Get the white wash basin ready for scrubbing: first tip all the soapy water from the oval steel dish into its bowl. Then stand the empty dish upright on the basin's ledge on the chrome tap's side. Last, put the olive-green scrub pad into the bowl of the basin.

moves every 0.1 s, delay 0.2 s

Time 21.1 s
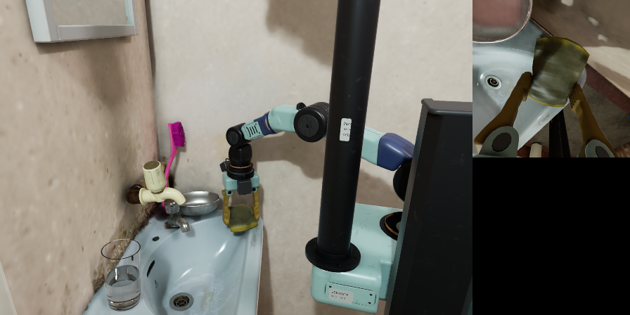C521 R502621449500600500597500523049e540546419

hold
R500500500
hold
hold
hold
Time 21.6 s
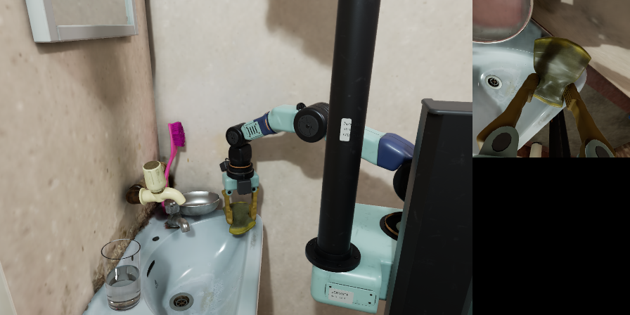C521 R501621449500600500597500523045e540547419

hold
R500497499
R499493497
R496489492500501502500
R491487485500502504500
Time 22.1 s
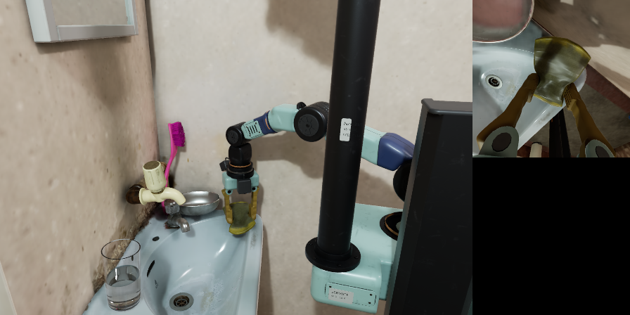C521 R501620448500600500597500523045e540546419

R486489475500503507500
R481494467500505509500
R479501460500506511500
R478509456500506511500
R480516455500505510500
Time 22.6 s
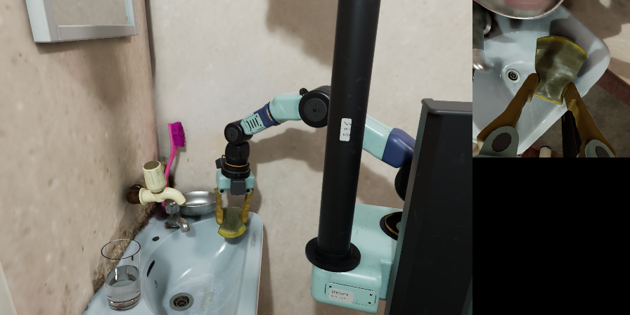C521 R493616434487599501598513516045e540535410

R481521456499504509500
R481525460499504508500
R480529466499503506500
R478531473499502505500
R476532479
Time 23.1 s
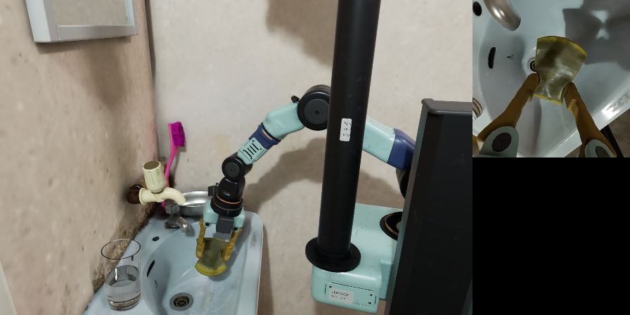C521 R482628412473596503596527508045e535537400

R477531485500500502500
R480528490500500502500
R485522495
R489516499
R494511501
